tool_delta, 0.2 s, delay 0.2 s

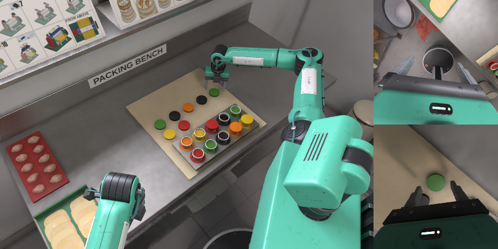R 171 1034 1021, 0 100 -1, 100 0 -9, 75. L -133 822 277, 0 100 0, 35 0 94, 110. Base. Camera 1083, 2 80 60, 100 -3 0

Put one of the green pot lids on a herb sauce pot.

R500500515 L500500500 B500500500
